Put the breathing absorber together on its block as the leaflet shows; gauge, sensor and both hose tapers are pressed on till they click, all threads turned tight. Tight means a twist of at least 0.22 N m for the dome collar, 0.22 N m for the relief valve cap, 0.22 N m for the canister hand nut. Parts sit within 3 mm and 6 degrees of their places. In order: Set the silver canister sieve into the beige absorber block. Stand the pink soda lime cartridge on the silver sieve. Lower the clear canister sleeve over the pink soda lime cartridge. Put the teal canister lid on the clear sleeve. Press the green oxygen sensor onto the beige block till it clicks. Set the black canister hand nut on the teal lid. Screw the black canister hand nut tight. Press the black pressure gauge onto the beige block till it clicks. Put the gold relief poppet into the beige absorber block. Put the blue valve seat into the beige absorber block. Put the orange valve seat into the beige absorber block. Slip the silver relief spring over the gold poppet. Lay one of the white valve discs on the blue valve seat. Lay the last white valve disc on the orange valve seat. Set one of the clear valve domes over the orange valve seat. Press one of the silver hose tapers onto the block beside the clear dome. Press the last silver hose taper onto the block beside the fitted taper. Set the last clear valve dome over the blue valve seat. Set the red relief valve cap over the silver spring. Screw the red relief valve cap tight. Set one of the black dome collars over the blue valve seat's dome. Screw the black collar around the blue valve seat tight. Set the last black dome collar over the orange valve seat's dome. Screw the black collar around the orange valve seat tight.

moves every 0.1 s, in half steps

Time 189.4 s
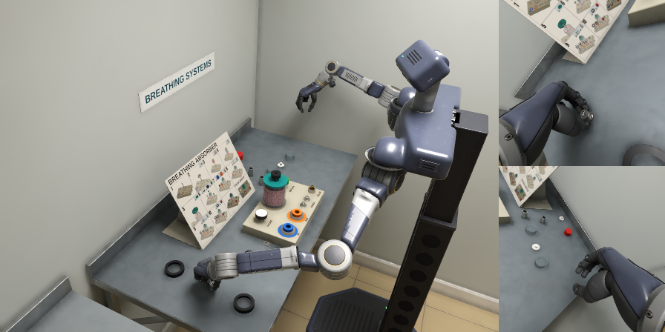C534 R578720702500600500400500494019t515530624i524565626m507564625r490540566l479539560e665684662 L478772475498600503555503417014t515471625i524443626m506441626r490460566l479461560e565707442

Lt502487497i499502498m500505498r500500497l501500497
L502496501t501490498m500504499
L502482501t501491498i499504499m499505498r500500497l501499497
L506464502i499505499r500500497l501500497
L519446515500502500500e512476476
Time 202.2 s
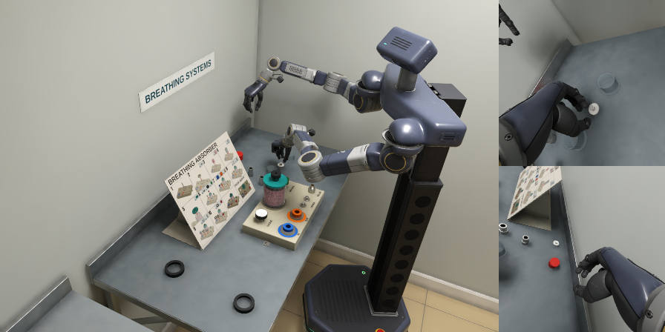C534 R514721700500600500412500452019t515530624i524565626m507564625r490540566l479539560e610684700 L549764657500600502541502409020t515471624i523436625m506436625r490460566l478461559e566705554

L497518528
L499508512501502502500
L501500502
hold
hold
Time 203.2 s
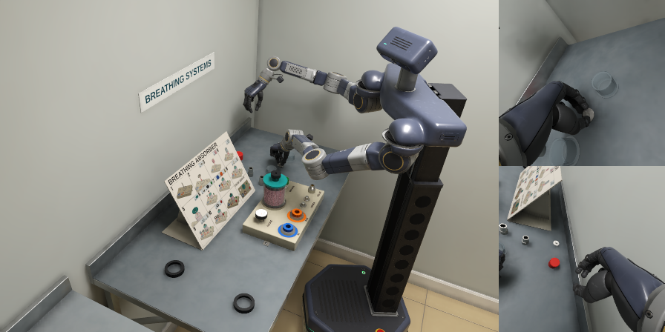C534 R514720700500600500412500452019t515530624i524565626m507564625r490540566l479539560e610684700 L549772661499600502540503408011t515466624i523439625m506441625r490460566l478461559e571707559

L503504497t500496500i500504500m500505500
Lt500496500i500504500m500505500
Lt500501500i500504500m500500499
Lt500499499i500501500m500501499
Lt500493498i500501499m500503498r500500499
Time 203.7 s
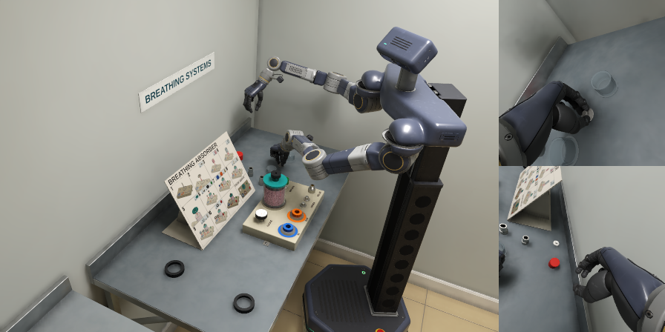C534 R514720700500600500412500452019t515530624i524565626m507564625r490540566l479539560e610684700 L549772661499600502540503408006t515465624i524444625m506444625r490460566l478461559e571707559

Lt501487496i499503498m500506498r500500497l501500497
Lt501489497
L503496497t500491497i499505499r500500497
L503482497r500500497l501500498
L504466493l501500498
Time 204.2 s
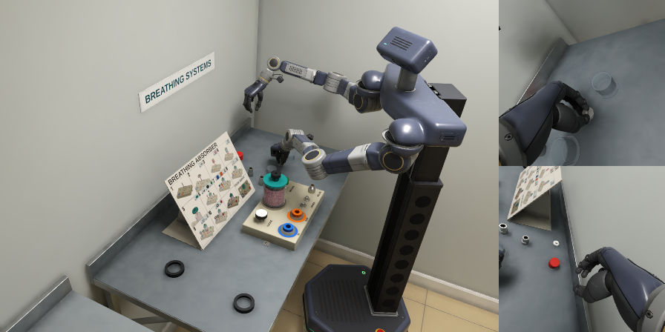C534 R514721700500600500412500452019t515530624i524565626m507564625r490540566l479539560e610684700 L549770661499600502540503408003t516463624i524443625m506445625r490460562l479461556e570707559

L506448477r500500497l500500498e475482475
L513436458r500500497l500500498e466482454
L519440433e464494431
L525452411t500489496i499505497m499506497r500499498l500499498
L528466400t500487496i498506497r500499498
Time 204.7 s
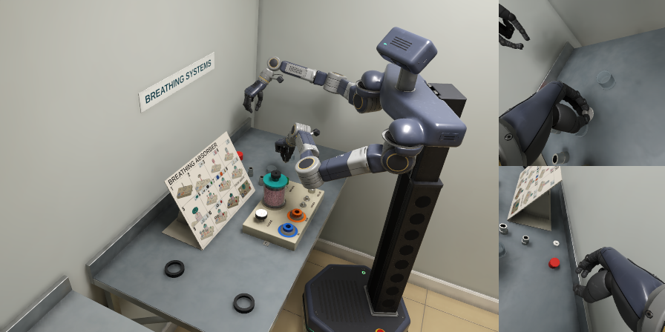C534 R514721700500600500412500452019t515530624i524565626m507564625r490540566l479539560e610684700 L553756645498600503540503408003t516462624i524443625m506446625r490460558l479460553e562705543

L531476396m500507497
L533482397r499499499l500499499e497514406
L531482396i499507498e501510407
L529482396m499506497r500499499l500499499e510510407
L527484395e516510405
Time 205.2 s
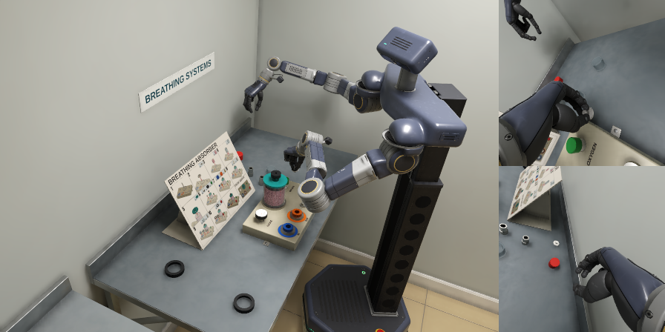C534 R514720700500600500412500452019t515530624i524565626m507564625r490540566l479539560e610684700 L561751618498600503540504408002t516462624i524443625m506446625r490458556l478459551e562710517

L523482394e523504403
L521482394r499498499e530502400
L515482392e537494398
L507482392e543486398
L499480392e551478398
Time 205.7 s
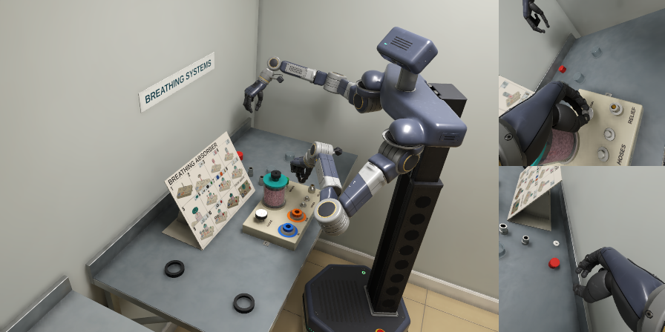C534 R514720700500600500412500452019t515530624i524565626m507564625r490540566l479539560e610684700 L564746592498600503540503408002t516462624i524443625m506446625r489457556l478458551e572710489

L495478393e559472400
L486478395e566464405
L477478397
L470478399
L464478400t500489496m500505498
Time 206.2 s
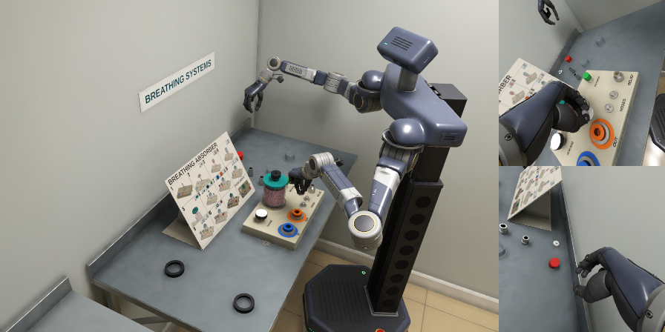C534 R514720700500600500412500452019t515530624i524565626m507564625r490540566l479539560e610684700 L558740562498600503540503408002t516462624i524443625m506446625r489457556l478458551e591701465

L458482400t499491497i499506498m500504498
L457488404t499492497m500503498
L460510409
L464534416i499505498
L476554440e534518496
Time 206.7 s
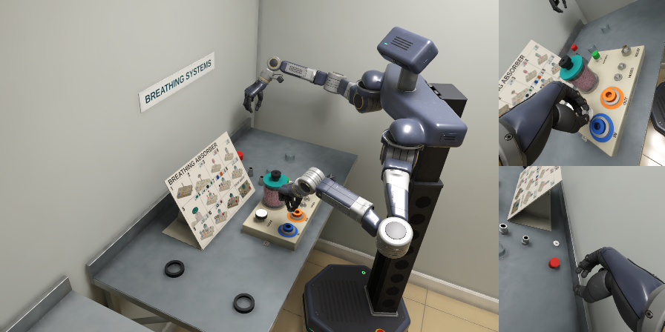C534 R514720700500600500412500452019t515530624i524565626m507564625r490540566l479539560e610684700 L547743538499600503540503408003t515462624i524444625m506446625r489457556l478458551e608699456

L488564466e520522503
L495556486e511522507
L499538496
L502520501
hold
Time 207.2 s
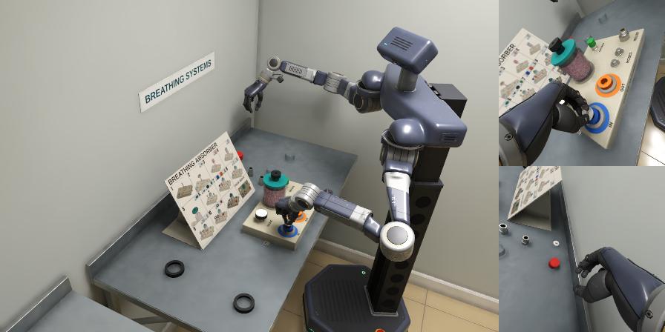C534 R514720700500600500412500452019t515530624i524565626m507564625r490540566l479539560e610684700 L546754535499600502540503408003t515462624i524444625m506446625r489457556l478458551e612704457

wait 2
L501498498
hold
L501504498
L502508499
L502510499
L501508498
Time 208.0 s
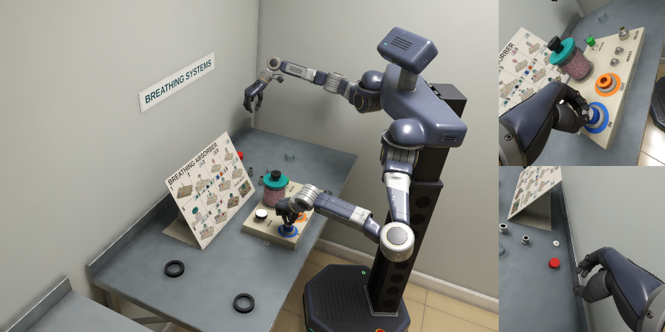C534 R514720700500600500412500452019t515530624i524565626m507564625r490540566l479539560e610684700 L546755535499600502540503408003t515462624i524444625m506446625r489457556l478458551e612704457

L502508499
L502510501
L502510499
L502506499
L502502499t501492497i498506498m500503499
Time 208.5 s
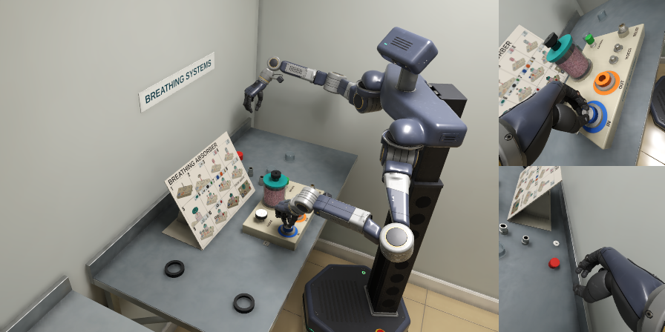C534 R514720700500600500412500452019t515530624i524565626m507564625r490540566l479539560e610684700 L546758535499600502540503408003t515462624i524444625m506446625r489457556l478458551e612706458

hold
hold
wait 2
L502500501
hold
hold
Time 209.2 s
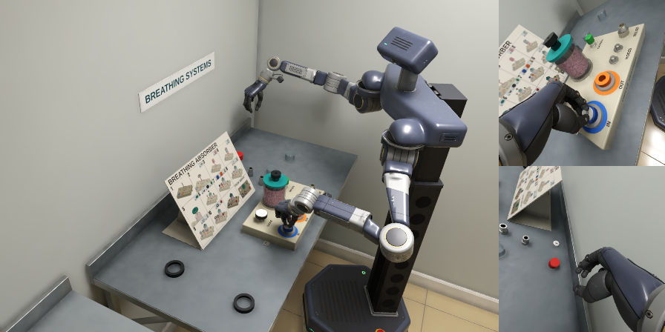C534 R514720700500600500412500452019t515530624i524565626m507564625r490540566l479539560e610684700 L546758535499600502540503408003t515463624i523444625m506446625r489457556l478458551e612706458

hold
Lt500496499i499503499m500501500
Lt500499500i500501500m500501500
Lt500501500i500498500m500498500
Lt500503500i500497500m500497500
Lt500504500i500496500m500495500
Lt500505500i500495500m500492500r500501502l500501501
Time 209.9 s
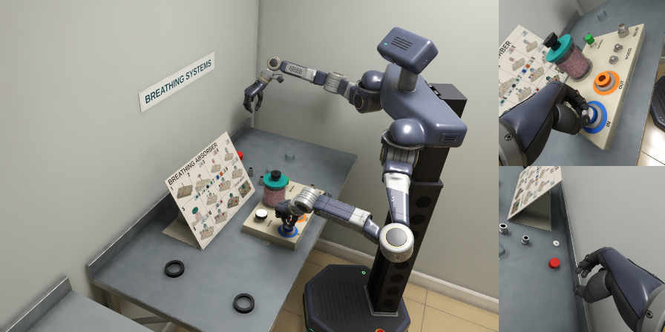C534 R514720700500600500412500452019t515530624i524565626m507564625r490540566l479539560e610684700 L546758535499600502540503408009t515466624i523440625m506443625r489457556l478458551e612706458

Lt500503500i500497500r501504503l501503503
Lt500502500i500498500r500501505l501502505
Lm501499500r500501503l501501503
Lr500499505l500500502
Lr500501505l500500502
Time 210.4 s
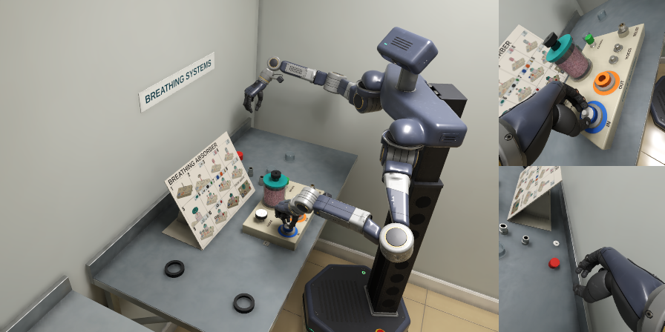C534 R514720700500600500412500452019t515530624i524565626m507564625r490540566l479539560e610684700 L546758535499600502540503408017t515469624i523437625m506437625r490459561l478461555e612706458

Lr500501505
Lr500500502l501500502
Lr500500501l501500502
hold
R496504491500502500500 L502492499l500500502
R487514478500504500500 L502478499
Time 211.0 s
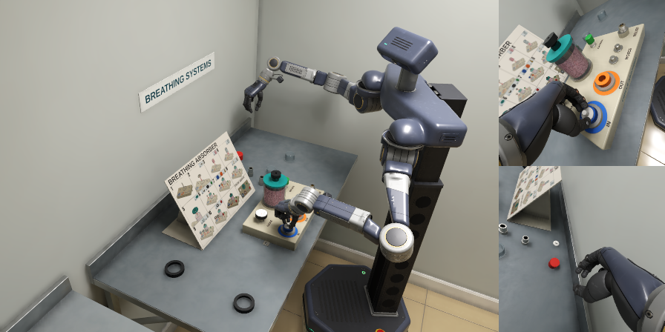C534 R514721700500600500412500452019t515530624i524565626m507564625r490540566l479539560e609684700 L546757535499600502540503408018t515469624i523437625m507437625r490460566l479461559e612705458

R473530460500510500500 L490470491500492500500
R459546444499514502500 L467470477500476500500
R448558429499518502500 L441478458500456500500t500507500i500493500m500493500e491484496
R439566418499520502500 L422488443499440498500
R436570413499522502500e451518475 L413498436499432498500
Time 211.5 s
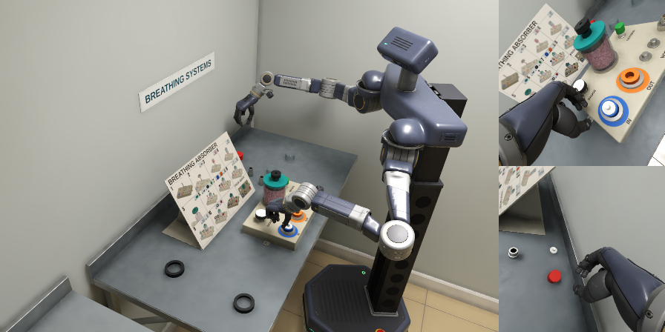C534 R503732686500600499407499463019t515530624i524565626m507564625r490540566l479539560e602691696 L536751529499600502560502420024t515472624i523434625m507433625r490460566l478461560e610702457

R436570411499522502500 L407502435498430499500
R438570414501522502500 L413502438498434499500
R439574416501522502500 L424502443500440500500
R443574425501522502500 L441502456499452502500
R453574436499520502500 L460502469498468501500e473498509
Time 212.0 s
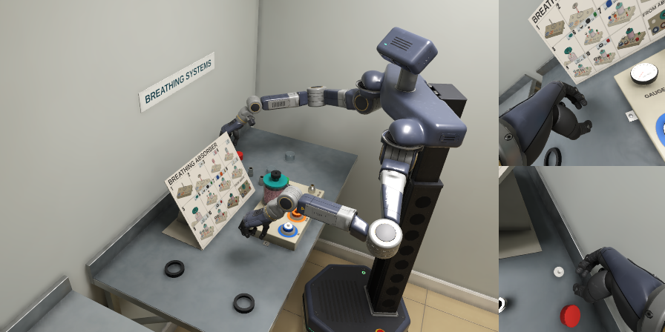C534 R484754661499600500401499485019t515530624i524565626m507564625r490540566l479539560e586696685 L512752511500600501596500472031t515476624i524430625m507430625r490460566l478461560e603703460

R466566454499516502500 L478500482498482499500
R484550475501512502500e475514469 L494500492498492499500
R496532491
L503498503
hold
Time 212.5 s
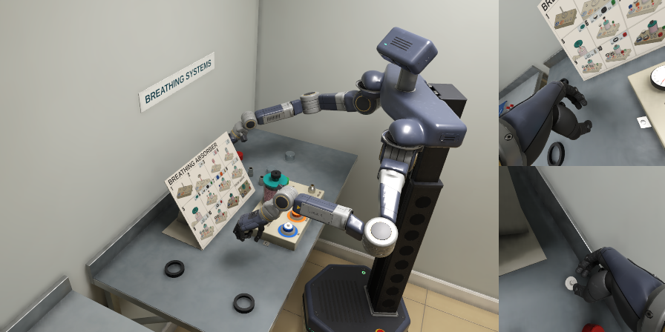C534 R479766654498600500400498493019t515530624i524565626m507564625r490540566l479539560e580700678 L509752509500600500598500480031t515476624i524430625m507430625r490460566l478461560e600703460

hold
hold
R502512499500502500500
R505524497t500504500i500495500m500496500
R505528497t500505500i500494500m500495500
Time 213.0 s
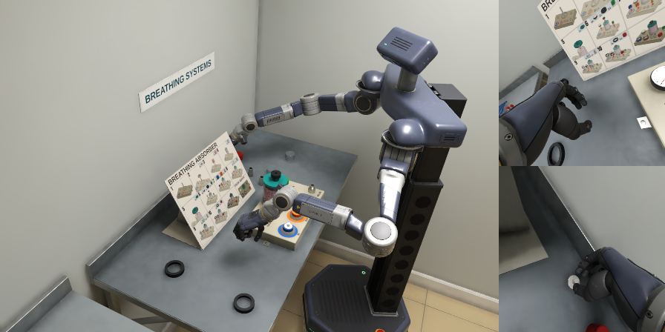C534 R479769654498600500400498494018t515530624i524564626m507563625r490540566l479539560e580702677 L509752509500600500598500480031t515476624i524430625m507430625r490460566l478461560e600702460

R502522501t500505500i500494500m500495500
R502514501t500504500i500494500m500495500
Rt500504500i500494500m500495500
Rt500504500i500493500m500495500
Rt500502499i499498499m499499499
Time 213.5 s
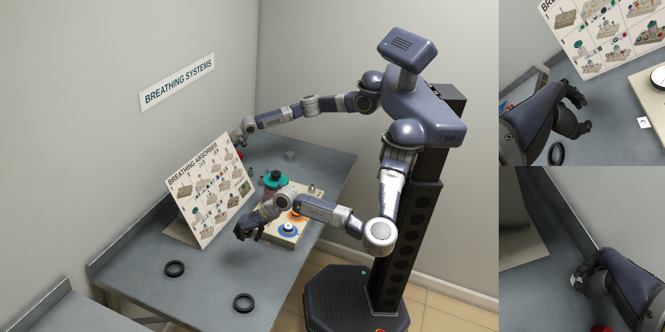C534 R479772654498600500400498494005t515535625i524554627m507556626r490540566l479539560e580703676 L509752509500600500598500480031t515476624i524430625m507430625r490460566l478461560e600702460

Rt501508497i499497498m499497498r500500499l500500499
Rt501514495i498495497m499495497r500500497l500500497
Rt501512496l501500497
Ri499494498r500500497
Rr500500497l501501497
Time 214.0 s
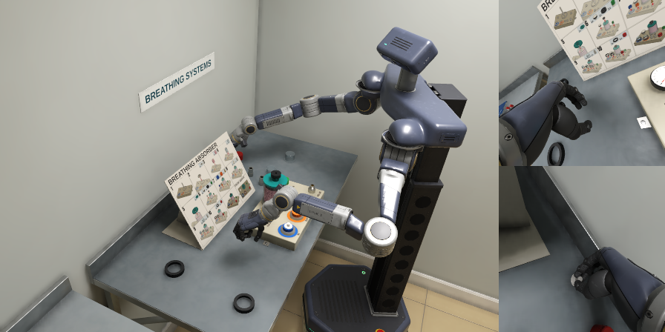C534 R479773654498600500400498494003t515537624i524554626m506556625r490540563l479539557e580703676 L509752509500600500598500480031t515476624i524430625m507430625r490460566l478461560e600702460

hold
R502488501m500494498r500500497l500500498
R502472501500498500500r500501497l500500498
R502450501500492500500
R504426501500484500500e501468519
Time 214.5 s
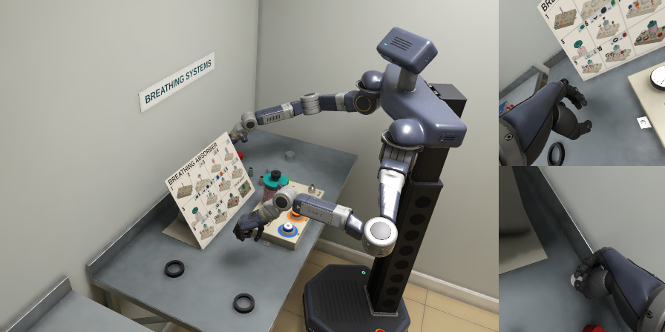C534 R479765654498600500401498490002t515537624i524554625m506556625r490541558l479540553e581701678 L509752509500600500598500480031t515476624i524430625m507430625r490460566l478461560e600702460

R504406501500478500500t501511496m500494497r500501498l500501498e500456523
R502396499500476500500t501512496i498494498e497456518
R502390499500474500500t501513496e495460511
R502388501498474499500r499501499l500501499e494454509
R504390499498474499500i498494497
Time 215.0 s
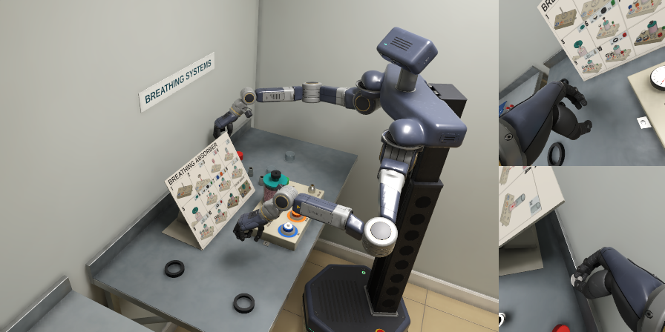C534 R479736654497600499406497467002t515538624i524554626m507556625r490542556l478541551e581689683 L509752509500600500598500480031t515476624i524430625m507430625r490460566l478461560e600702460

R507392496500474500500
R521400483500474500500
R543414463500474500500e507466512
R563440448500474500500e516478519
R577470435501474498500t500512496m499493496r500501499e526494521
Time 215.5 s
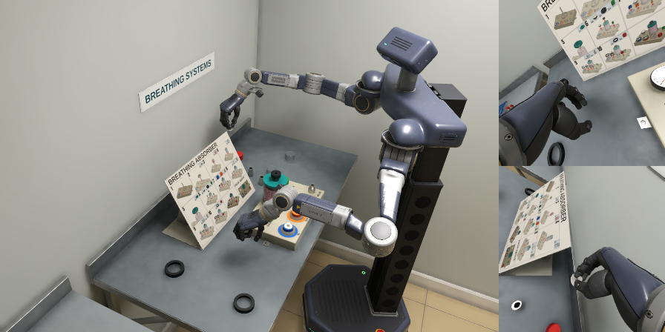C534 R489714645497600499417497445002t515538624i524554625m507556625r490542556l478542551e582680686 L509752509500600500598500480031t515476624i524430625m507430625r490460566l478461560e600702460

R583496428499474498500e526508519
R581510428498474499500
R581516428498474499500
R583516426499474498500
R583516426501474498500e511512505
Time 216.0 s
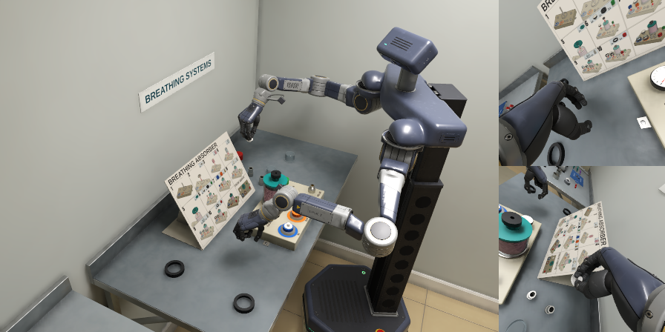C534 R509717627498600498431497428002t515538624i523554625m506556625r490543556l478542551e589685691 L509752509500600500598500480031t515476624i524430625m507430625r490460566l478461560e600703460

R583516428500474500500
R583516428498474499500
R581516426498474499500
R579516425501474498500e491508494
R579518425501474498500e486506490
